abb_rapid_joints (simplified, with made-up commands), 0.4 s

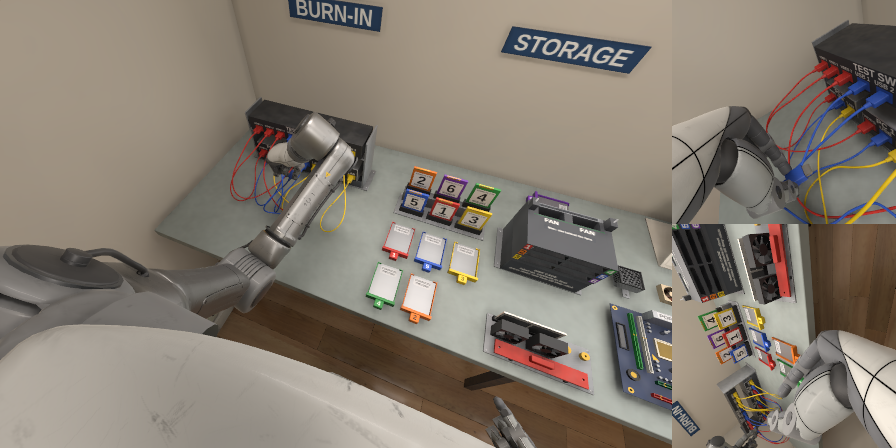R joints -62 17 4 143 95 -39 74, 231 -224 199, 63 71 31, 49 -4 -87, 9, tips 16 33 135, 16 68 135, 7 47 80, -11 44 71. L joints 24 10 -8 94 -27 -114 91, 605 365 170, 13 2 -99, -2 -100 -2, 2, tips 17 -38 134, 17 -64 135, 7 -48 68, -11 -46 60. Torso joints 902. Base. Head 22 55. Camera 119 27 746, 53 22 -82, 38 -93 0
T_ROB_R: MoveAbsJ [-61.9,17.5,3.6,143.0,95.3,-39.0,74.3], v10, fine, tool0;
T_ROB_R: g_MoveTo 8.6;
T_ROB_R: Set_thumb [15.6,32.6,134.5];
T_ROB_R: Set_index [16.4,68.2,135.3];
T_ROB_R: Set_middle [7.2,46.7,80.1];
T_ROB_R: Set_ring [-10.7,43.8,70.9];
T_ROB_L: MoveAbsJ [24.2,10.4,-8.5,94.4,-26.9,-113.7,90.5], v10, fine, tool0;
T_ROB_L: g_MoveTo 2.0;
T_ROB_L: Set_thumb [16.5,-38.1,133.5];
T_ROB_L: Set_index [17.3,-64.2,135.3];
T_ROB_L: Set_middle [6.9,-48.4,67.9];
T_ROB_L: Set_ring [-10.9,-46.3,60.1];
Set_torso [902.4];
Set_base [0.0,0.0,0.0];
Set_head [22.0,54.9];

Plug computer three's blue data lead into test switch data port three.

T_ROB_R: MoveAbsJ [-62.0,17.5,3.7,142.9,95.5,-39.1,74.0], v10, fine, tool0;
T_ROB_R: Set_thumb [15.4,32.4,133.9];
T_ROB_R: Set_index [16.4,68.0,135.3];
T_ROB_R: Set_middle [7.1,46.8,80.2];
T_ROB_R: Set_ring [-10.7,43.9,70.6];
T_ROB_L: MoveAbsJ [34.1,10.6,-7.5,76.9,-24.4,-111.9,92.4], v200, fine, tool0;
T_ROB_L: g_MoveTo 0.1;
T_ROB_L: Set_thumb [20.8,-74.2,115.7];
T_ROB_L: Set_index [24.4,-28.3,116.4];
T_ROB_L: Set_middle [6.8,-47.6,68.3];
T_ROB_L: Set_ring [-10.9,-45.7,60.4];
